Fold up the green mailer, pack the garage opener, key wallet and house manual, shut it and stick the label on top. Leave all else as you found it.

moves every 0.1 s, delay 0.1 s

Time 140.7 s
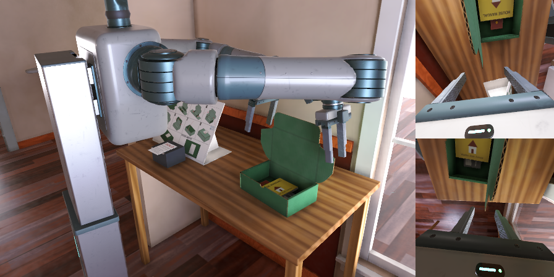C523 R602631499510598481581503558061e581544430 L552630569485598516419497441115e494554607

R484503518 L517504474
R490501510 L509502485
hold
hold
hold
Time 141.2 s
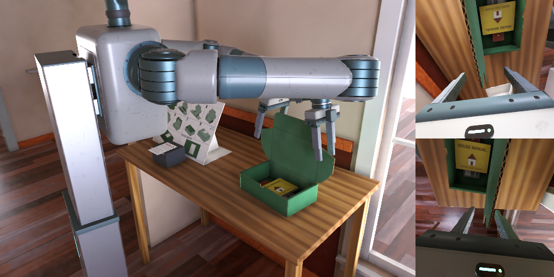C523 R598632504510598481581503558061e581545435 L558632561486598516419498442115e499554601

R499499500
hold
hold
R498498501
hold
R498498501
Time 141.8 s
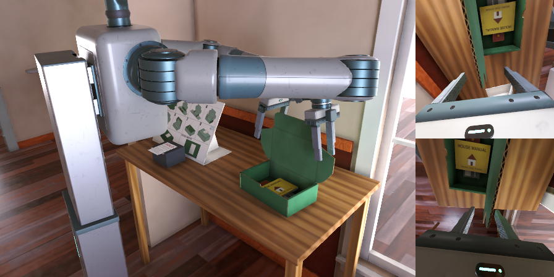C523 R598632505510598482581503558061e581545435 L558632561486598516419498442115e499554601

hold
hold
R499499500501500499460 L499499500500500500460
R499499500501500499460 L499499500500500500460
R499499500500500500460 L499499499500500500460
R499499500500500500472 L498499499500500500460
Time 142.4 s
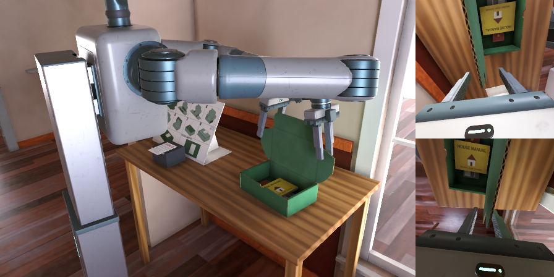C523 R598632505511598482581502558019e581545435 L558632561486598516419498442061e499554601

L498499500500500500460
L498499500500500500466
hold
L499499500
hold
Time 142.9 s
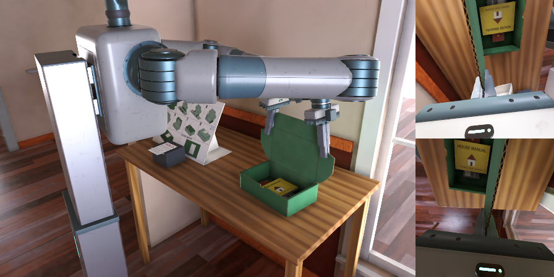C523 R598632505510598482581502558002e581545435 L557632561486598516419498442002e499554601

hold
R498499500500501500500 L499499500500499500500
R497499499500508499500 L498499499501493499500
R496499498500515499500 L498499497501485499500
R495499497500520499500 L497500496501480499500
R495499497500522499500 L496500496501478499500
R494499498501522499500 L495500495501478499500
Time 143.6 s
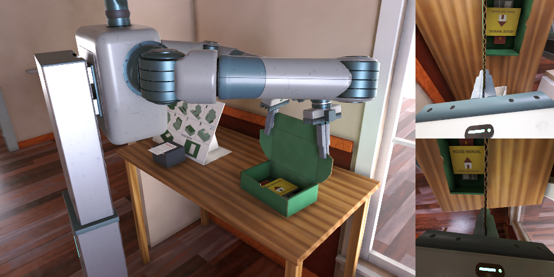C523 R596632504507598480592501540002e581546435 L557632560484598514433499426002e499555600

R493500498501522498500 L495500495501478499500
R493500498501522498500 L495501494501478498500
R492500498501522498500 L495501494501478498500
R492501498502522498500e500502499 L495501494501478498500e499502501
R492501498502522498500 L495501494501478497500e498503502
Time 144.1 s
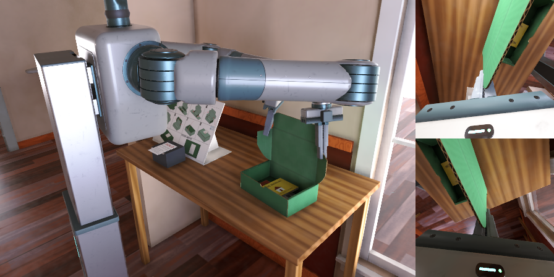C523 R594632503503598480600498507002e580547434 L555632557482598509460502408002e498557601

R492501499502522498500 L496502494501477497500e498503502
R492501499503522498500 L496502493501477497500e496506503
R491502499503522498500 L496503493501477496500
R491502499504522498500 L496503493501478496500
R491503499504522498500 L496503493501478495500
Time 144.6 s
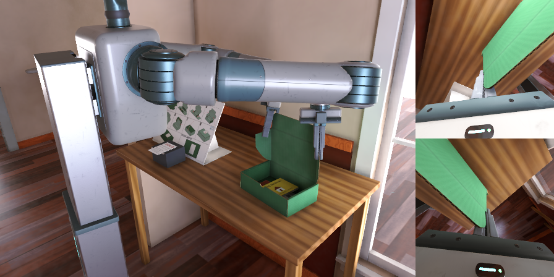C523 R590633502500599484596495474002e580548430 L553632554484599505494504400002e496559603

R491503499504522498500 L496504493501478495500
R491503499505522498500 L496504493501478494500
R491504499505522498500 L496504493501478494500
R491504499506522498500 L497504493501478494500
R491504499506522498500e499503488 L497505493501478493500
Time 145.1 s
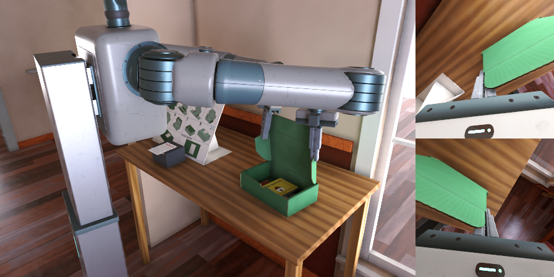C523 R587633502500600491582495443002e580550425 L552633551491600503527505404002e494562605

R491504499507522498500e498505484 L497505493501478493500
R491504500507522498500e498506485 L496505493500478492500
R491504500508522498500e498507485 L496505493500478492500
R491505499509520497500e497508482 L495506493501479491500
R489508495510514493500 L492509492504485488500
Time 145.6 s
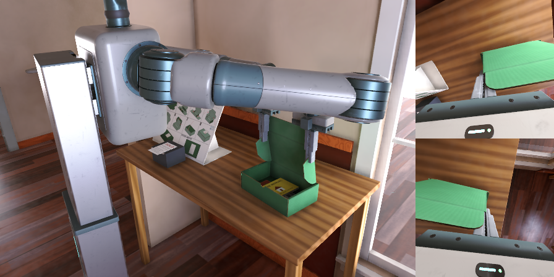C523 R583635502504600502559499419002e579552417 L551634547503600502557500418002e490565608

R487511491512507489500 L488511491509493485500
R485514489513502485500 L484514490512498484500
R484515488513500484500 L483516490513499484500
R485516488512500485500 L484516490512499484500e503514491
R485517489512500485500 L485517491512499484500
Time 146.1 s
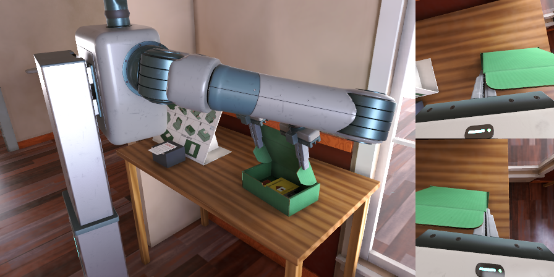C523 R578640498528594521555502416002e575559403 L545640543528594519561497421002e489571607

R486518490512500485500 L486518492512500484500
R486518490512500485500 L486518492512500485500
R488519491512500485500e484530481 L487519493512499485500
R489520492512500485500 L488520494512499484500
R490521493512500485500 L490521495513499484500
